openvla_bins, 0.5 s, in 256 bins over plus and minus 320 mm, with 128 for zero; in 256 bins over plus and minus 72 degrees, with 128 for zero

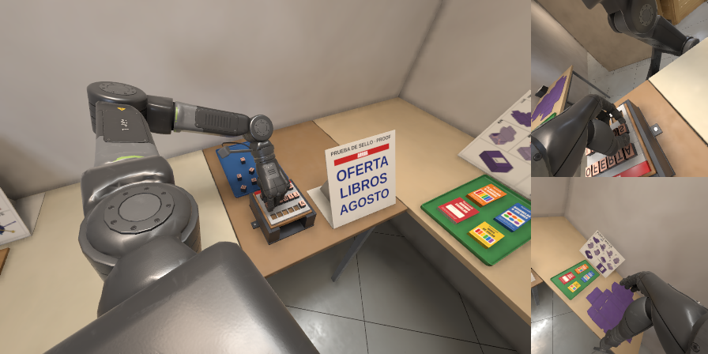R 566 -76 39, 0 69 73, 79 -45 42, 96, tips 15 -12 123, 21 106 124, 4 106 125, -13 107 122, -28 104 102. L 10 80 646, 0 69 73, -44 -65 62, 7, tips 17 -31 124, 21 -62 125, 6 -45 63, -10 -42 56, -22 -42 51. Base. Head 52 47. Camera 623, 0 -69 -73

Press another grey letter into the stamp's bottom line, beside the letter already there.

128 128 128 128 128 128 255 128 128 128 128 128 128 128 128 128 128 128 128 128 128 128 128 120 120 128 127 127 33 127 129 128 128 126 128 128 128 129 128 128 129 128 128 129 128 128 128 128 128
